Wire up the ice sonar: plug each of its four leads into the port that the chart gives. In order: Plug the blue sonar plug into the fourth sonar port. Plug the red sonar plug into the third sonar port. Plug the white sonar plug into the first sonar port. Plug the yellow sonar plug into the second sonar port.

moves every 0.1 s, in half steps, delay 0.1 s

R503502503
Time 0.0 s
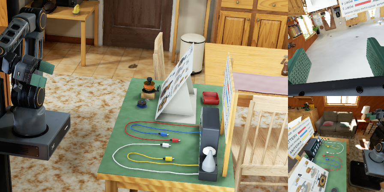C525 R426667645596526493509492599094e394642730

B505500500
B517500500
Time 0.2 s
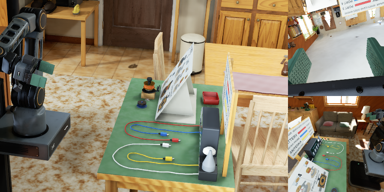C525 R426667645596526493509492599094e394642730

B529500500
B530500500
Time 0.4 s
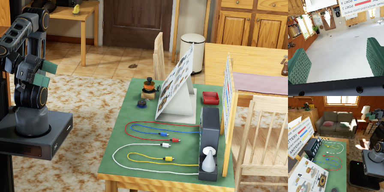C525 R431667645596526493509493599094e397642730

B520500500
hold
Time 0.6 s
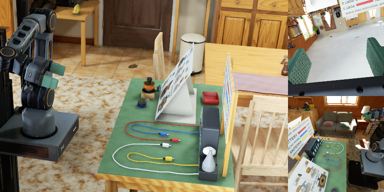C525 R438667643596527493509492599094e404642728

hold
hold
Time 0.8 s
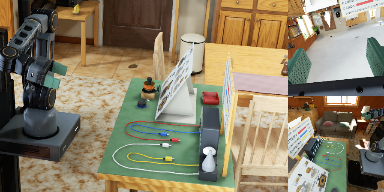C525 R438667643596526493509492599094e406642728

hold
hold
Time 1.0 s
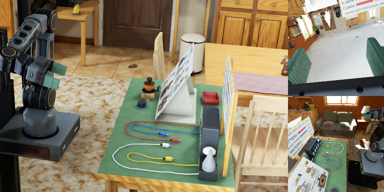C525 R438667644596526493509492599094e405642728

hold
R500508500
R500522500e500518500
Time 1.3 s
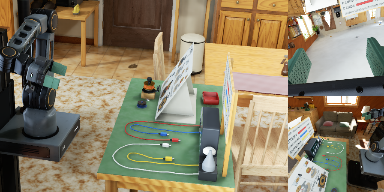C525 R438667644596526493509492599094e405642728

R500538500e500536500
R500546500e500546500
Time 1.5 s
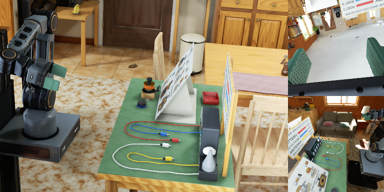C525 R438670644596526493509492599094e405643728

R500542500e501544501
R500530500e501534501
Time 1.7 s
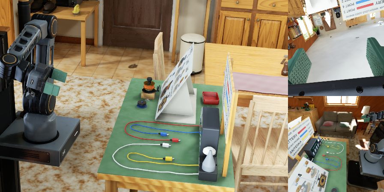C525 R438675644596526493509492599094e405648728

hold
hold
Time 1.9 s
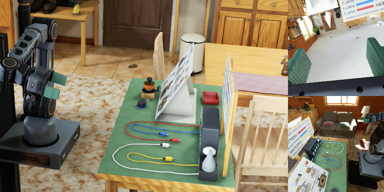C525 R438677644596526493509492599094e405652728

hold
hold
